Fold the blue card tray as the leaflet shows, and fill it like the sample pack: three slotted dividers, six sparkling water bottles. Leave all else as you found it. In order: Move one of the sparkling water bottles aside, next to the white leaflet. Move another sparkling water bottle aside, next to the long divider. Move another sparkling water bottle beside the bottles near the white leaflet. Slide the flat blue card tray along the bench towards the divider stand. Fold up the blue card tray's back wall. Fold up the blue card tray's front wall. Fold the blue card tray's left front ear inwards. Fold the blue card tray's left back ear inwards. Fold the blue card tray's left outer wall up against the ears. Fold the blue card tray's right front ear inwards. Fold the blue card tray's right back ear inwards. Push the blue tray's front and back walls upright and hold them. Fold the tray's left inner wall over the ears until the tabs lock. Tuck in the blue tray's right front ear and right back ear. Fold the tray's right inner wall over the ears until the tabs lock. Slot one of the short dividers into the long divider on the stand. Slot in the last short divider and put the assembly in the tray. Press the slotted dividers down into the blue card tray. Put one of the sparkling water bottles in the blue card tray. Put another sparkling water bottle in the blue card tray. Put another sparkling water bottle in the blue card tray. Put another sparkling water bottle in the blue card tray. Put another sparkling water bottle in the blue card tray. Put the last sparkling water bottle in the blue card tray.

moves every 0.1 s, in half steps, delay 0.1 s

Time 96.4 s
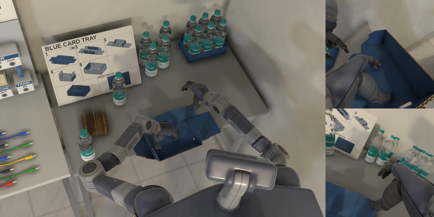C557 R554891515466592520469468590073t515503624i524590626m506590625r490540566l479539559e635865426 L529909465501600501408502460081t515501624i524405626m507406625r490460566l479460560e457851396

R503562518 Lt499501501
R509550474503500500500
R515522452502500499500 L498524497m499493501
R517494448496500498500e530520469
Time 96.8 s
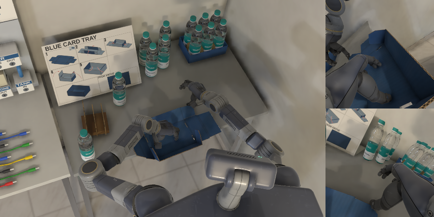C557 R554901521465591522470466589066t515509624i524590626m506590625r490540566l479539559e631867426 L529909465501600501408501460084t516502624i524405626m506401625r490460566l479460560e457851397

R509480450493498497500t502487500 Lt500491501i499501500m500504501l500500499
R495480447492498496500t503483500 Lt500478501i499507501m500513501r500500498l500500498
R475488444491498494500t504482499 Lt501464499i499515501m500520500r500500497l500500497
R456496445490498497500t506483499 Lt502458497i498518501m500523499r500500497
